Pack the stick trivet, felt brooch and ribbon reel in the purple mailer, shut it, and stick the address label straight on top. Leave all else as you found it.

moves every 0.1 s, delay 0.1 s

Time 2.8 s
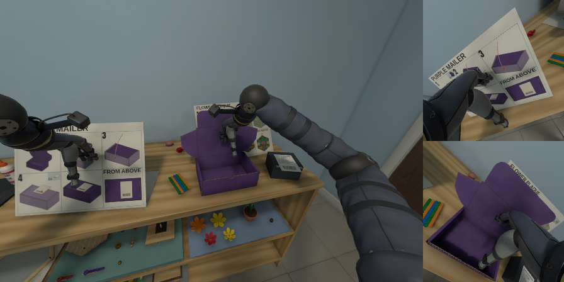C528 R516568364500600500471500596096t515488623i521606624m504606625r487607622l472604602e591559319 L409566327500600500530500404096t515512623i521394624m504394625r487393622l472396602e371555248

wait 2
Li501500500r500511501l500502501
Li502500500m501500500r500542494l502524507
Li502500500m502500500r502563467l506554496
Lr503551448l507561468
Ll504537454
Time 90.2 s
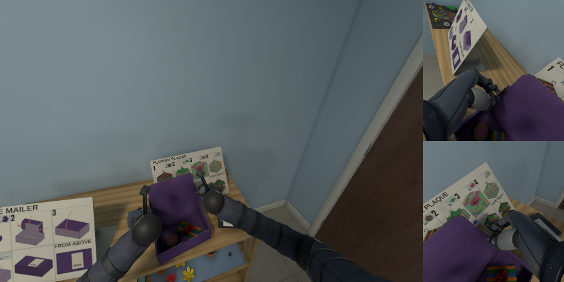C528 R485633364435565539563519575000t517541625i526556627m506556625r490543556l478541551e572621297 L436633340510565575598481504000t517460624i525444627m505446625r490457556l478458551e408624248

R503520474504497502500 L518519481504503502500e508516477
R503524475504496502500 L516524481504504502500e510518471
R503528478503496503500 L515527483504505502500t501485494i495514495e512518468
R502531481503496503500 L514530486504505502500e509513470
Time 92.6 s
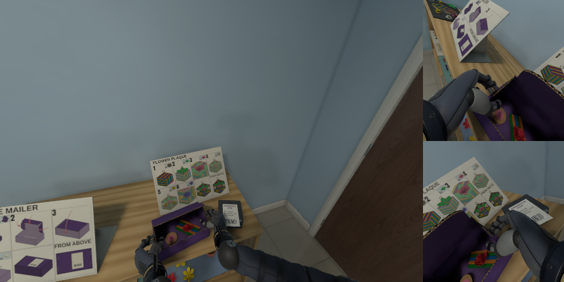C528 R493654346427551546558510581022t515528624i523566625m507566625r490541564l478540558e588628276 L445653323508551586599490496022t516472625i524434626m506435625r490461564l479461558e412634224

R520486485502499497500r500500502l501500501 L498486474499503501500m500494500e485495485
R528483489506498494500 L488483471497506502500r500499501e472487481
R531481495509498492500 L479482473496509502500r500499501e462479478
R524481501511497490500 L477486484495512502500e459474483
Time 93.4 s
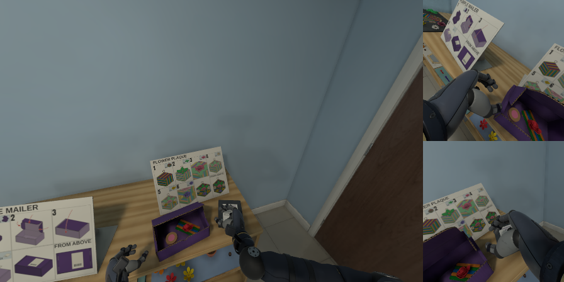C528 R509640342436554554552479583028t515525624i523568625m507569625r490541566l479540559e604617275 L435644309526561575596493472036t515478625i524428626m506428625r490460566l478461559e389619213

R497485504514497488500 L486497510492517503500
R498485504514497488500 L487498511492518504500
R497485504513497488500 L488499512492518504500
R494484500513497488500e498497508 L490500514493517503500
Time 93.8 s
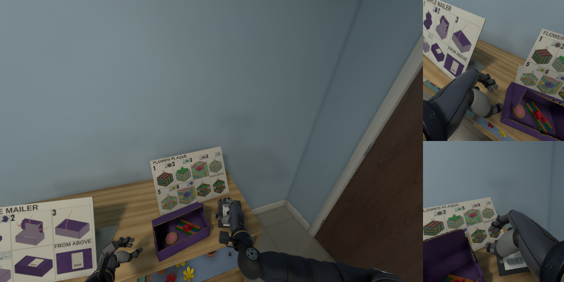C528 R509633345443553563543454578028t515525624i523568625m507569625r490541566l479540559e603617277 L430643313540571558586493449036t515478625i524428626m506428625r490460566l478461559e378607214

R490483496513496488500 L492501517493517503500
R485482490513496488500 L494502519492517503500
R480481485514497488500 L496502520492517503500
R479481482514497488500 L497502520492517503500
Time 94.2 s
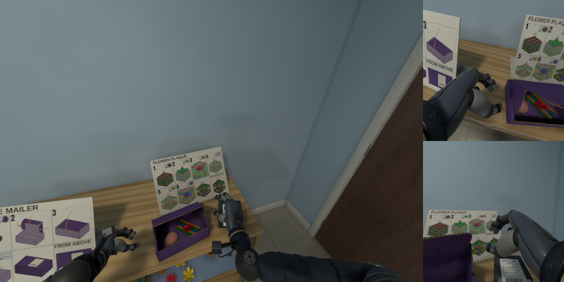C528 R505626343449551570528433569028t515525624i523568625m507569625r490541566l479540559e602617280 L427644319549579538571490430036t515478625i524428626m506428625r490460566l478461559e373598219

R478482482513496488500t500499500i500501500m500501500 L497503521492517504500
R475484482513496489500e484508506 L497503521493517504500
R471487482512497490500e478511507 L498503521493518503500
R464493480511497490500e470516504 L499504522492518503500
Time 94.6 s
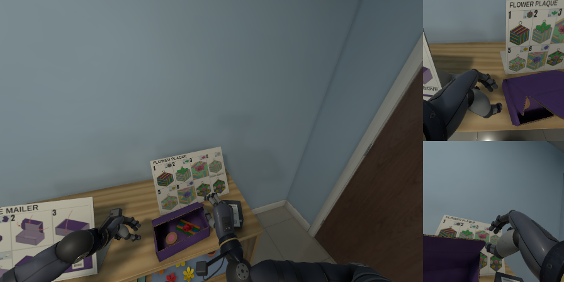C528 R495618336454544577511417554029t515525624i523569625m507569625r490541566l479540559e595621281 L426646328552584515551484416036t515478625i524428626m506428625r490460566l478461559e372594230

R458498479510497491500e463519502 L501506523492517504500
R454501478509498492500e458519500 L504508526493517504500
R452502478509498493500e456517499 L506510528493517503500
R453502478508497493500e457514499 L507510528493517503500
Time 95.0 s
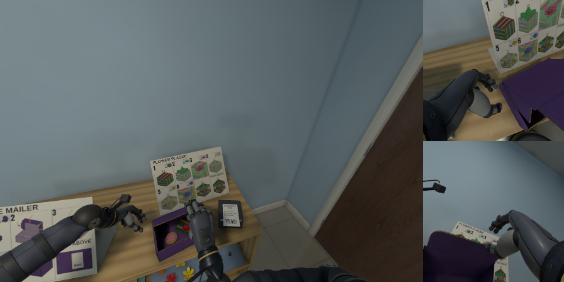C528 R478616327458538582498409541030t515525624i523569625m507570625r490541566l479540559e580628282 L426648337548587492529475407036t515478625i524428626m506428625r490460566l478461559e377592245

R457502480507497493500e461510499 L507510526493516504500
R468501485506498494500 L505507519495512503500
R480501490504499497500 L503505512497507502500
R491501495 L501502505
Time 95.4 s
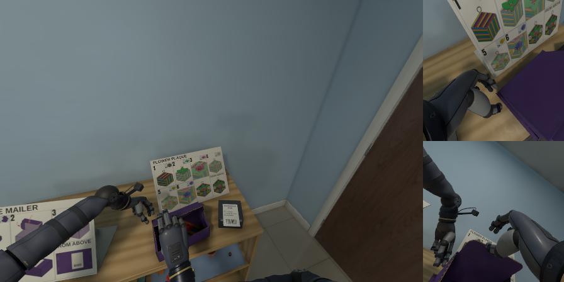C528 R460616318459533585487406531030t515525624i523569625m507570625r490541566l479540559e563633281 L429652347541587473509467406036t515478625i524428626m506428625r490460566l478461559e387592260

R497500498500499500500 L501500501500501501500
hold
hold
hold
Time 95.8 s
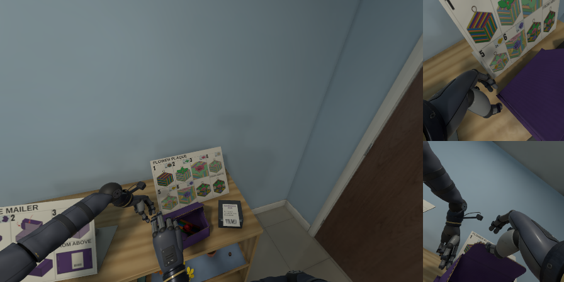C528 R457617317458532585486405529030t515525624i523569625m507570625r490541566l479540559e561634281 L429653349539587471506466406036t515478625i524428626m506428625r490460566l478461559e389592263

hold
R500504501 L502504499
R499509503501500500500 L505508499
R497514505502500501500 L508513499
R497515506503499501500 L509516499500499500500
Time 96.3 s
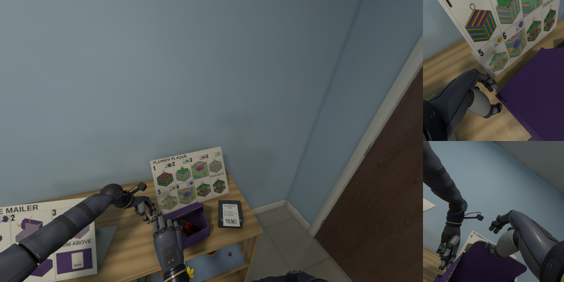C528 R457618318458532585486405529030t515525624i523569625m507570625r490541566l479540559e561634281 L430655348539587471506466406036t515478625i524428626m506428625r490460566l478461559e389593263

R497513506 L507516498e503505500
R498509505501500500500 L505514497e502504499
R498505503 L503511497e502504499
R499503502 L502511496e501503498
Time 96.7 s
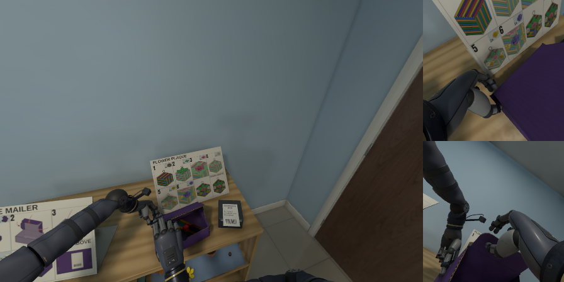C528 R456624321457529586487404526030t515525624i523569625m507570625r490541566l479540559e560633281 L433660348540587471507466406037t514479625i524428626m506428625r490460566l478461559e391595263

Le500504497
L502511496t500499500
Rt500503500i500496500m500496500
Rt500504500i500495500m500495500 Lt499498500
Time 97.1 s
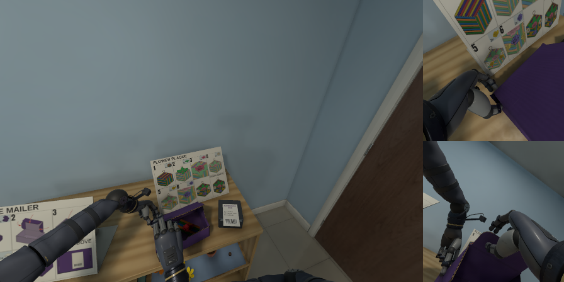C528 R455625321457529586487404526030t515525624i523569625m507570625r490541566l479540559e560633282 L432661348540587471507466406037t516480624i524428626m506428625r490460566l478461559e391595264

Rt500504500i500495500m500495500 L503510496
Rt500504500i500495500m500495500
Rt500503500i500495500m500495500
Rt500503500i500495500m500495500 Lt498497500
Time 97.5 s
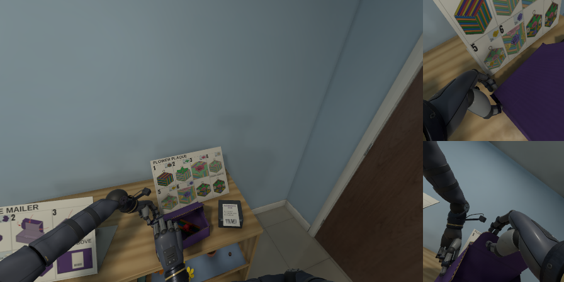C528 R455624321458529586487404526020t515529624i524563625m507564625r490541566l479540559e560633282 L432661348540587471507465406037t516480624i524428626m506428625r490460566l478461559e391595264

Rt500503500i500495500m500495500
Rt500504500i500495500m500495500
Rt500504500i500494500m500495500
Rt500504501i500494500m500494500
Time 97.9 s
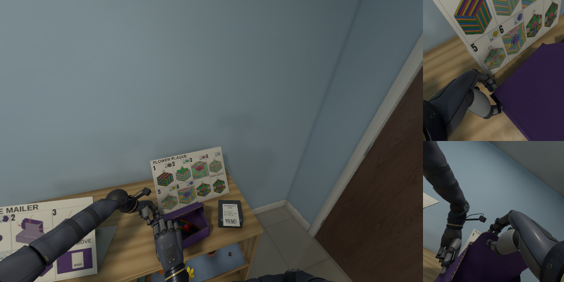C528 R455624321457529586487404525010t515533624i524558626m507558626r490541566l479540559e560633282 L432661348540587471507465407037t515480624i524428626m506428625r490460566l478461559e391595264

Rt500504500i500500499m500494499 Lt498496501
Rt500505500i500501499
R499501501500500501500t500507498i499495498
R500502500503500502500t502520492i498487496m499490494r500500497l500500499 Lt498496500
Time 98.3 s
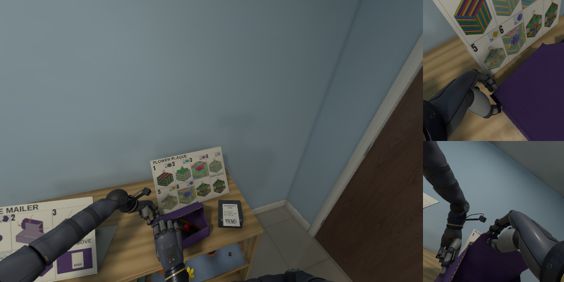C528 R455624321458529586487404526003t515536625i524555625m507553626r490541566l479540559e560633282 L432661348540587471507465406037t515479625i524428626m506428625r490460566l478461559e391595264

R500504500507500503500t504531484i496482493m498484490l500500497
R501507499511500505500t505534482i495481492m497482489r500500497 L503511495t498496499
R501508498513500507500r500500497l501500498
R500510498512500506500r500500497l501501498 L503512495
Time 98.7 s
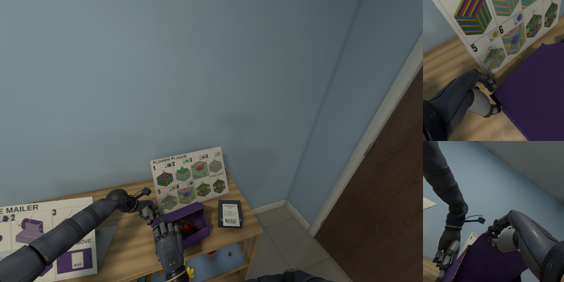C528 R455625321456518588492402516000t515539624i526552625m506552625r490541563l479540557e559633282 L433660348540587471507465406036t514479625i524428626m506428625r490460566l478461559e391595264

R501511499510500505500i495481491r500500497l501501498 L503511495
R501512499508500504500r500500497l500500498 Lt499497500
R500513501506500503500l500500498 L503512495t500498500
R499514502504500501500t505531484r500501497l500500498 Lt500499500i499501499
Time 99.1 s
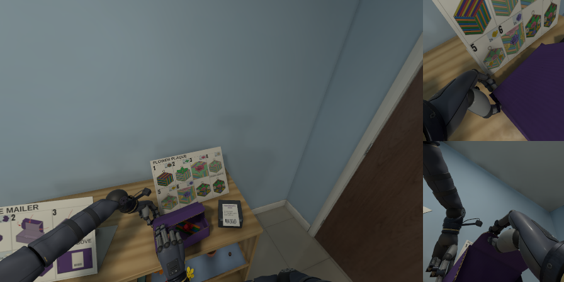C528 R456628319455501590500400501000t515540623i525552626m507552625r490541560l479540554e556634282 L433660348540587471507466406035t514477624i524427626m506428625r490460566l478461559e390595264

R498514502502500500500 L503512495
R498514504l500501498 L503512495t501500500i500503499
R498513506498500498500r499501498
R496510508495500497500 Lt501501501i500505500
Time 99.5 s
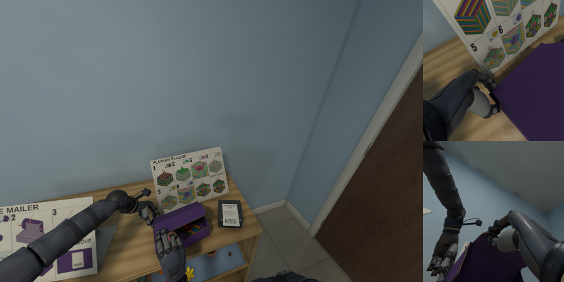C528 R456632318455495589503400496000t515541623i526552626m507552625r490541557l479541552e554634282 L432660348540587472508466406036t514477624i523424625m506427625r490460566l478461559e390595264

R495507511493501496500 Lt501498501i500502500m500502500
R495507512491501495500i492481490r500501499 Lt501494500i499504500m500504499r500500498l501500499
R495508510491500495500 Lr500500497l500500497
R496508508493500496500t506533483i493482491m498485492
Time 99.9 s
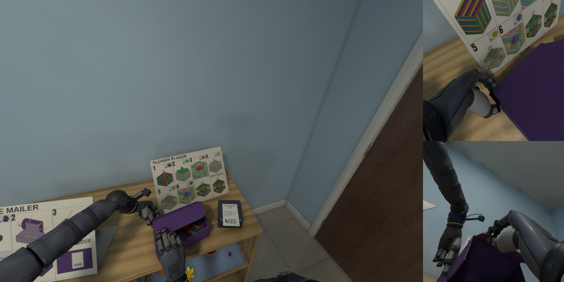C528 R456635320456505589498400504000t515539624i526551625m507551624r490542556l478541551e555634281 L432660348540587472508466406036t515477624i524424626m506428625r490460566l479461559e390595264

R497508506494500496500 Lr500500497
R497507506 Lt501495499r500500497l501499498
R498506506 Ll501499498
Lr500499498l501499498
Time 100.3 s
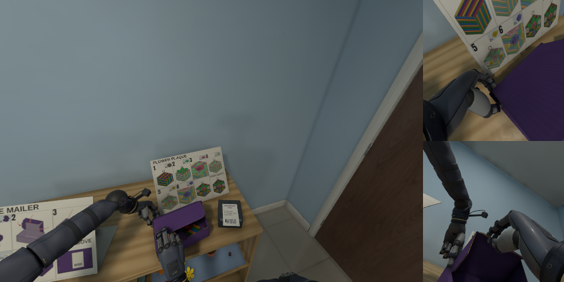C528 R455636321455511589495401510000t514538624i523550625m505551624r490543556l478541551e555635281 L432660348540587472508466406036t515476624i523423626m506427625r490460562l478460556e390595264

Lr500499498l500499498
Rt506527488i497487494m500489495
R498507507495500497500t502510497i499495498m500496498 Lr500499499l500500499
R498509507492500496500t500499500i499501500m500501500
R497511507489500494500t499499500i498502500m499502500e503499500 L503511496l500501500
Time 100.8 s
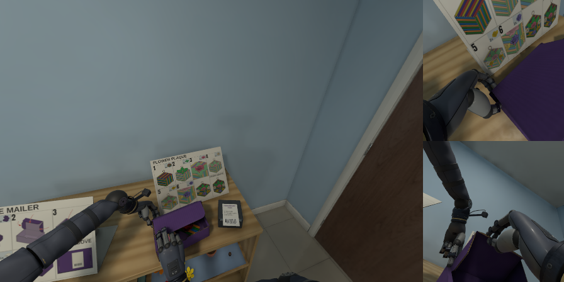C528 R455636321455513589494401511000t515536625i525550625m506551624r490543556l478541551e556634281 L432660348540587472508466406036t515477624i523423626m506427625r490459559l479459553e390595264

R497512507487501493500t499499499i500503500m499503500
R498513507485501493500t500499499i500504500m499503500 L503510496l500500501
R498514507484500492500i500507500m500504501r500499502l500499502
R498513508486500493500t501497498i500512499m501509500r500499503l500499503 L503509496
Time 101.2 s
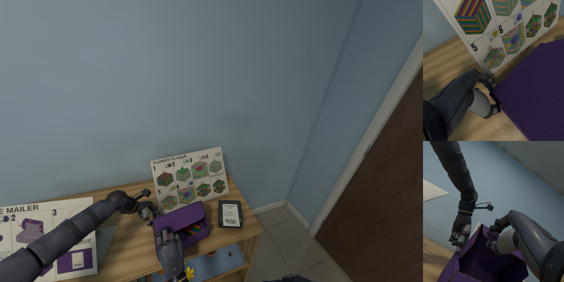C528 R454641322458531585487405528012t514530625i524556626m505557625r490543556l478541551e558635279 L433661347540587472507466406036t515477624i523424626m507428625r490458559l478460553e390595263

R498512508487500494500t502500499i499509499m501507500r500500505l501497504
R500505502486500493500t501494499i500510500m502512500r500500505l501499505 L503508497
R503496495485500492500t500496501i500507501m502510501r500499503
R506487491484500492500t500493500i500510500m502513500r500500502l500500503e505501497 L502508498
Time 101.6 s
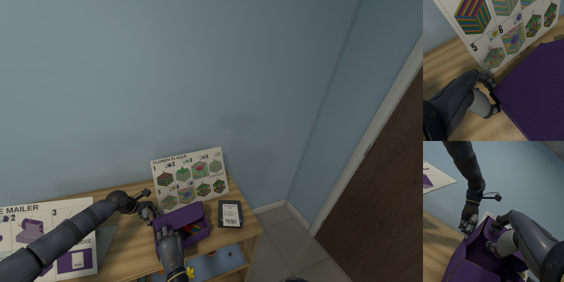C528 R454645323462551577477414546024t515528624i524567625m506567625r490542561l479539555e559635278 L433661347540587471507466406036t515477624i523424626m506428625r490458559l478459554e390595263

R506482490484500492500i500509500m501510500r500500502e501500500 L502507498
R504479493483500492500t500496500m500507500r500500502l500500502e495500502
R502477497483500492500m499498500r500500502e487499505
R499472501483500491500m499494500e478497510 L502507498t501494499l501500499
